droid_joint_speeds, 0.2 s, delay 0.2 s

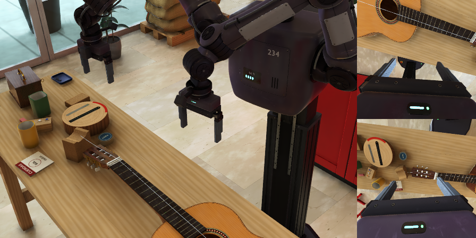R joints 8 135 -16 107 -70 41 104, 353 -500 1138, 0 0 -100, 0 100 0, 110. L joints 155 -4 -128 110 -26 48 -149, 370 -55 1106, 0 0 -100, 0 -100 0, 110. Torso joints 754. Base. Camera 1173 591 1853, -61 -55 -56, -64 76 -5

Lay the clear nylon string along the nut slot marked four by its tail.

[0.01, 0.00, 0.00, 0.01, 0.00, 0.00, 0.01, 0.00, 0.01, 0.01, 0.00, 0.01, 0.00, -0.01, 0.00, 0.00, 0.000, 0.000, 0.000, 0.00]
